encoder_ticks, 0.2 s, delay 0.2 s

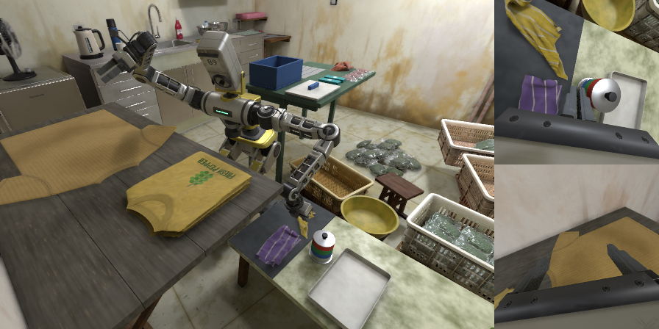R joints 130 33 -77 87 60 -106 -119, 515 -226 750, 81 -35 -46, -39 -92 1, 110. L joints 71 91 -104 106 72 -85 10, 220 525 165, -38 27 -89, 21 96 20, 4. Torso joints 117. Base. Camera 1018 773 1003, -68 -47 -56, -56 83 -2
3529,2423,1167,3036,2731,838,690,110,2859,3089,866,3249,2870,1081,2159,4,117,0,0,2048

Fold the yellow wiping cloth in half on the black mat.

3529,2422,1168,3034,2731,838,689,110,2850,3081,859,3239,2885,1099,2157,7,117,0,0,2048
